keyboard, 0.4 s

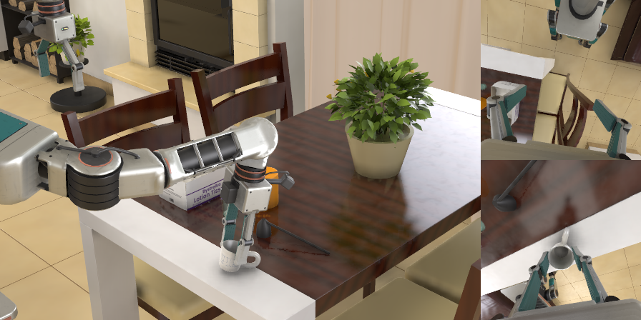R -40 912 1457, -20 98 2, 45 12 -88, 53. L -465 681 1877, 0 100 0, -69 0 73, 144. Camera 967, -1 43 90, 100 3 0

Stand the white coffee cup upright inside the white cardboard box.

R> a4 r57 w20 i1 q10 l1 x6
